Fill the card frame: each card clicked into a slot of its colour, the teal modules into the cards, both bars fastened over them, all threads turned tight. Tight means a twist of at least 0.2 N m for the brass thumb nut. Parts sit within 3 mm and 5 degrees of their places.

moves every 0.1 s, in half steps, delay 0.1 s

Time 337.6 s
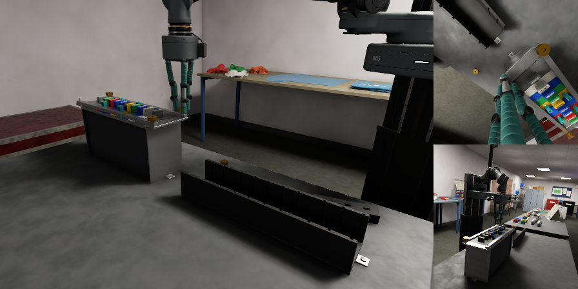C521 R475548450500600500435500424023e532462458

R502506501500550500500e500504504
R502506501500586500500
R502506501500602500500
R500506500500606500500
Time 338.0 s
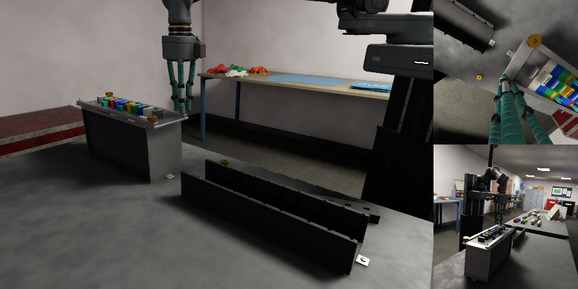C521 R475548450500600500408500460023e533462459

R500506500500608500500
R500506500500608500500
R502504501500606500500
R502504501500606500500
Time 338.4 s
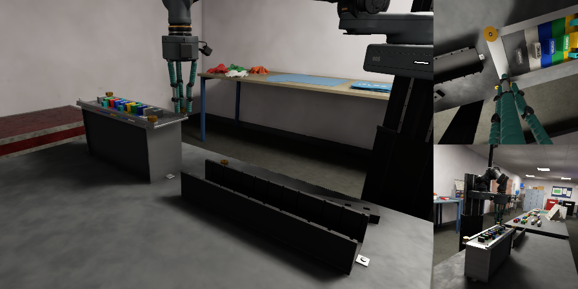C521 R475548450500600500404500529023e532461458

R502504501501606498500
R502504501501608498500e500506500
R503504499502608501500
R502504501502606501500
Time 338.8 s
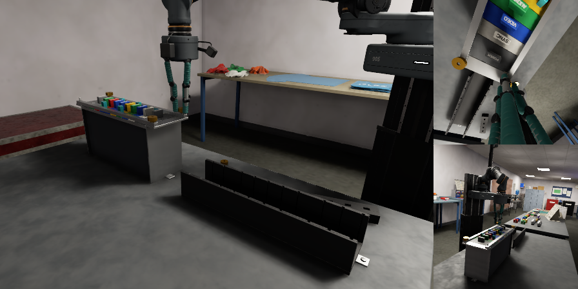C521 R475548450500600500454500589023e532461458

R502504501500606500500
R502504501500608500500
R503504499501606498500
R503504499501606498500
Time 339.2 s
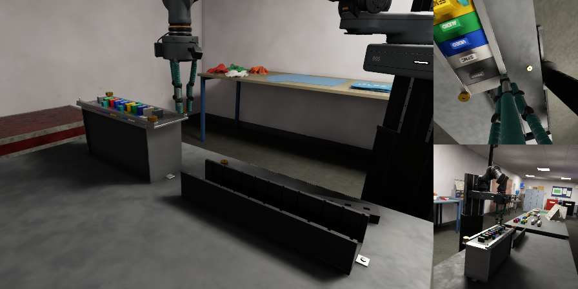C521 R475548450499600500532500595023e532459457

R503504499502606501500
R503504499500606500500
R503504499501608498500
R503504499501608498500
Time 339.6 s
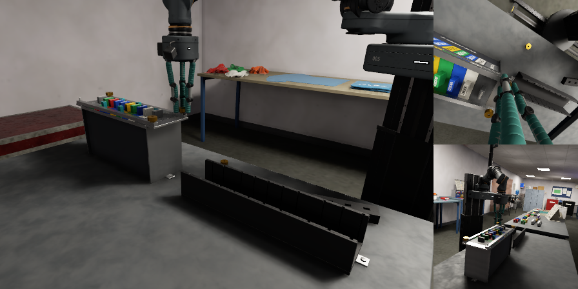C521 R475548450499600500594501534023e532459455

R503504499500606500500e498500499
R503504499500606500500
R503504499500606500500
R503504499501608498500
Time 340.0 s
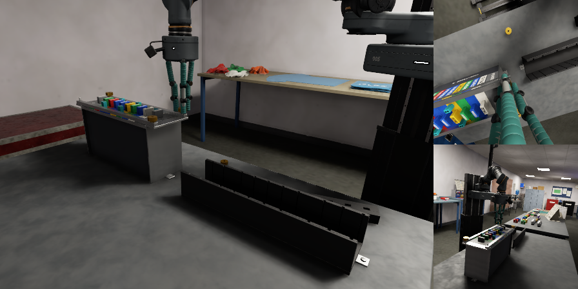C521 R475548450499600500594500465023e532459455

R503504499501608498500
R503504499502606501500
R503504499501606498500
R503504499501598498510
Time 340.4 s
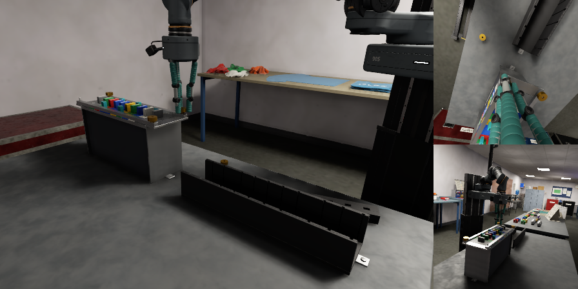C521 R475548450499600500540500408023e533459453

R503504499501558498506
R503504499501510498500
R500500500500454500500
R500498500500410500500
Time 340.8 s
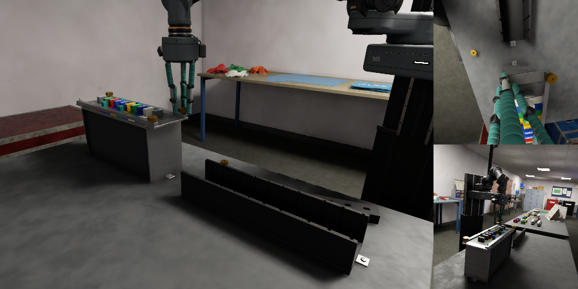C521 R476549450500600500498500400030e533461452

R499498502500394500500
R500500500498390499500
R500500500498390499500
R499500502498390499500
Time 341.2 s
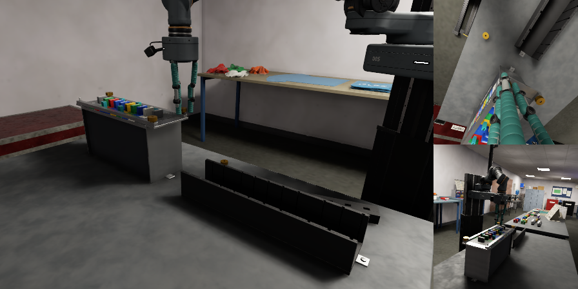C521 R476549450500600500574500432030e532460454

R499500502500390500500
R500500500500390500500
R499500497498392499500
R500500500498392499500
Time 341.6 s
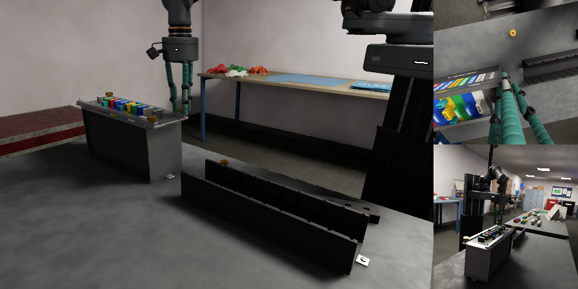C521 R476549450500600501600500499030e532459455

R499500502498390499500
R500500500498390499500
R500500500498390499500
R500500500498390499500
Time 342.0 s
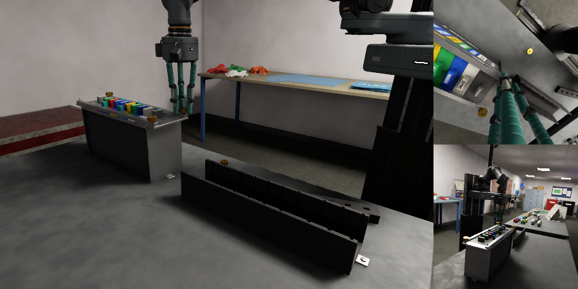C521 R475549450500600500568500573030e532460456

R502500501500392500500
R502500501500392500500
R500500500498390499500
R500500500498390499500
